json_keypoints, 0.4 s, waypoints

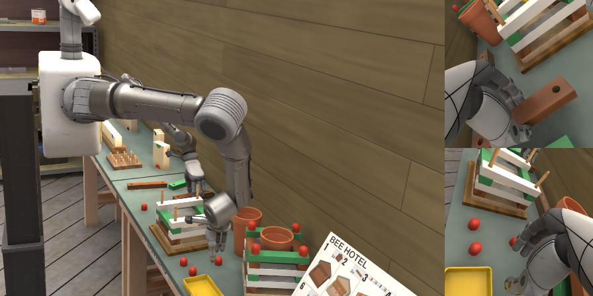R 444 -294 113, 0 0 -100, 42 91 0, 41, tips 14 22 134, 25 79 135, 7 79 135, -11 80 132. L 543 253 52, 1 0 -100, -16 99 0, 27, tips 15 -28 134, 24 -71 135, 6 -71 135, -11 -70 131. Camera -37 -1546 926, 34 88 -33, 94 -34 7
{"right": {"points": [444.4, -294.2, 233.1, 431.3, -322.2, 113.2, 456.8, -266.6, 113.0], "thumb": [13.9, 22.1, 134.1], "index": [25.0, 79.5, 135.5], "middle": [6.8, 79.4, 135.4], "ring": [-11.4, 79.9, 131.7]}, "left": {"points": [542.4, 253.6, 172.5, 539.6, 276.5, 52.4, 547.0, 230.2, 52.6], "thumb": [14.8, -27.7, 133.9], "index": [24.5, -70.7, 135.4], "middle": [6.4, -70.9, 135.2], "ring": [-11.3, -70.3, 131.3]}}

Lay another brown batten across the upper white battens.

{"right": {"points": [443.9, -294.2, 233.3, 430.8, -322.3, 113.5, 456.3, -266.7, 113.2], "thumb": [14.2, 22.1, 134.1], "index": [25.0, 79.4, 135.5], "middle": [6.8, 79.6, 135.4]}, "left": {"points": [440.9, 221.3, 243.1, 445.7, 236.4, 123.1, 435.9, 205.5, 123.2], "thumb": [16.6, -48.4, 128.0], "index": [23.8, -59.4, 131.4], "middle": [6.2, -65.4, 132.9], "ring": [-11.2, -66.9, 131.0]}}
